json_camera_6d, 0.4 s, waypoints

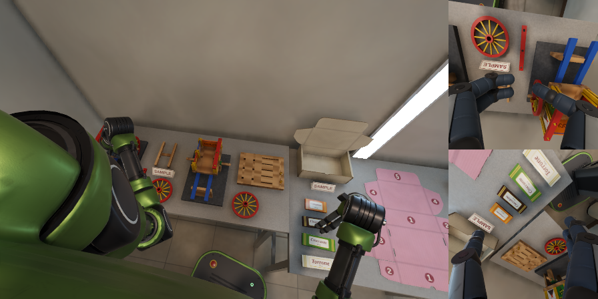R 390 232 736, -5 48 87, -77 53 -34, 126, tips 0 -75 145, 12 74 146, -12 74 147. L -424 39 885, 0 54 84, -99 -12 7, 26, tips 0 22 129, 12 -21 131, -12 -21 131. Base. Head 25 57. Camera 1786, 0 -54 -84
{"right": {"position": [0.390, 0.232, 0.736], "rotation": [0.633, 0.693, -0.346, -0.773, 0.535, -0.343], "gripper": 0.126, "thumb": [0.000, -0.075, 0.145], "index": [0.012, 0.074, 0.146], "middle": [-0.012, 0.074, 0.147]}, "left": {"position": [-0.424, 0.039, 0.885], "rotation": [-0.139, 0.833, -0.535, -0.990, -0.118, 0.074], "gripper": 0.026, "thumb": [0.000, 0.022, 0.129], "index": [0.012, -0.021, 0.131], "middle": [-0.012, -0.021, 0.131]}, "base": [0.000, 0.000, 0.000], "head": [0.434, 1.000]}

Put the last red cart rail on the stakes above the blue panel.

{"right": {"position": [0.390, 0.232, 0.735], "rotation": [0.633, 0.692, -0.348, -0.773, 0.535, -0.343], "gripper": 0.126, "thumb": [0.000, -0.075, 0.145], "index": [0.012, 0.074, 0.146], "middle": [-0.012, 0.074, 0.147]}, "left": {"position": [-0.420, 0.131, 1.015], "rotation": [-0.129, 0.837, -0.532, -0.992, -0.109, 0.069], "gripper": 0.026, "thumb": [0.000, 0.021, 0.130], "index": [0.012, -0.021, 0.131], "middle": [-0.012, -0.021, 0.131]}, "base": [0.000, 0.000, 0.000], "head": [0.433, 1.000]}
